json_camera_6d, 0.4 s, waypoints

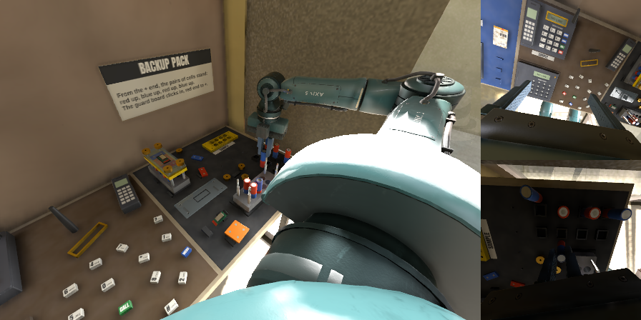R 79 -28 611, 0 77 64, 89 30 -35, 17. L -412 59 173, 0 77 63, 60 -51 62, 110. Base. Head -53 39. Camera 438, 0 -77 -63
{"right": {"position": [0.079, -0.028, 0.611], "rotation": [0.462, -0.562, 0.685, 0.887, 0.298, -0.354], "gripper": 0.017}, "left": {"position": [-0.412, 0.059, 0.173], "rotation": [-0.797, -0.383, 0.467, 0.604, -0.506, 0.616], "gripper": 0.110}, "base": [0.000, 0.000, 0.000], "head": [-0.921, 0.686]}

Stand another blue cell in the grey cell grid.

{"right": {"position": [0.067, -0.071, 0.537], "rotation": [0.338, -0.598, 0.727, 0.941, 0.221, -0.255], "gripper": 0.009}, "left": {"position": [-0.412, 0.059, 0.173], "rotation": [-0.797, -0.383, 0.467, 0.604, -0.506, 0.616], "gripper": 0.110}, "base": [0.000, 0.000, 0.000], "head": [-0.921, 0.686]}
